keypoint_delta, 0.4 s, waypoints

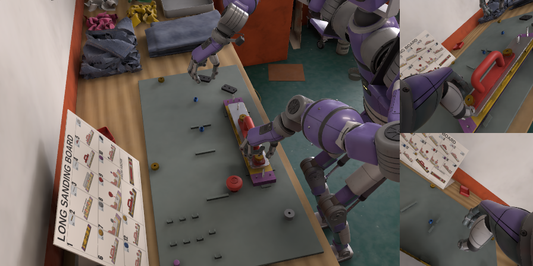R -31 756 1050, 0 100 0, -98 0 -19, 37, tips 15 21 125, 24 72 125, 6 73 126, -10 40 66. L 123 840 762, 0 100 0, 98 0 -19, 36, tips 15 -21 124, 23 -72 126, 6 -73 125, -10 -40 66. Base. Camera 915, -5 70 72, 100 7 0

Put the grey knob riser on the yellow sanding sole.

R489498571496501498505501500t500500500i500500499m500500499r500500500 L522479439497499506504499491t500500500i500500500m500500500r500500499 B500500500
